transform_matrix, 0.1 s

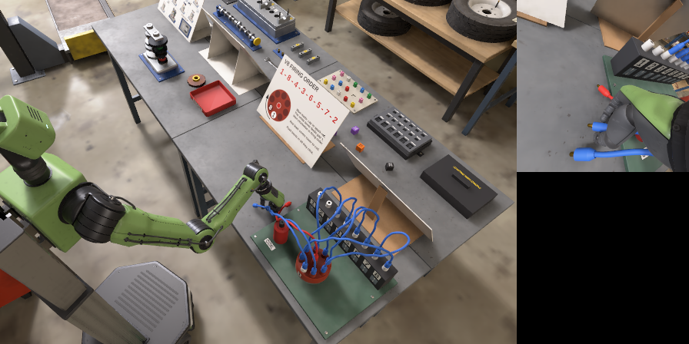R 549 -386 847, -21 18 -96, 46 -85 -26, 12, tips 15 28 124, 15 66 125, 6 43 74, -10 40 66. Base. Camera -86 -767 2113, 48 33 -81, 56 -83 0
matrix: 0.865 0.457 -0.209 0.549 0.493 -0.850 0.185 -0.386 -0.093 -0.263 -0.960 0.847; gripper: 0.012; thumb: 0.015 0.028 0.124; index: 0.015 0.066 0.125; middle: 0.006 0.043 0.074; ring: -0.010 0.040 0.066
base: 0.000 0.000 0.000

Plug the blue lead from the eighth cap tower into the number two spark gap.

matrix: 0.865 0.458 -0.208 0.549 0.494 -0.849 0.186 -0.384 -0.091 -0.264 -0.960 0.847; gripper: 0.011; index: 0.015 0.066 0.126; middle: 0.006 0.044 0.074; ring: -0.010 0.040 0.065
base: 0.000 0.000 0.001
